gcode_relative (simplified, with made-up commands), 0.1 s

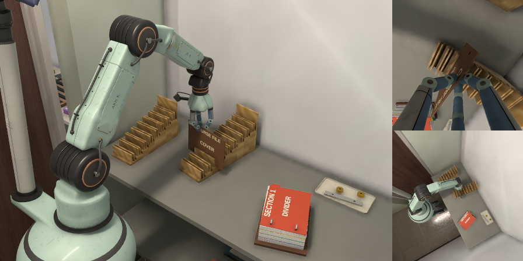R 519 -2 170, 2 -1 -100, 99 -16 2, 0, tips 0 -8 146, 5 5 145, -6 5 145. Base. Camera -505 -769 949, 67 52 -53, 61 -79 0

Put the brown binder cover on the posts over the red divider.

G91 G1 X0.0 Y0.0 Z13.5 A0.0 B0.0 C0.0 S40.4
M100 (index) -0.1 -0.9 1.0
M100 (middle) -0.6 0.1 1.0
